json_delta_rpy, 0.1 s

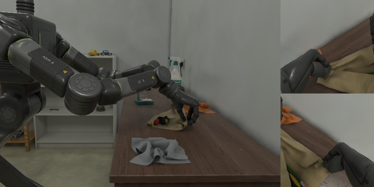R 665 -99 837, 14 10 -99, 99 -1 14, 0, tips 17 34 124, 22 47 125, 4 47 125, -13 47 122, -28 49 109. L 665 99 849, 13 -14 -98, -99 1 -13, 0, tips 14 -40 124, 20 -47 125, 4 -50 125, -12 -47 122, -28 -49 109. Base. Camera 429 -964 1108, 5 98 -18, 100 -4 1

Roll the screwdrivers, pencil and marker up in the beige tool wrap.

{"right": {"position": {"x": 4.5, "y": -3.8, "z": -0.8}}, "left": {"position": {"x": 2.5, "y": -2.9, "z": -2.4}, "rotation": {"roll": 0.1, "pitch": -0.5, "yaw": -0.1}}}
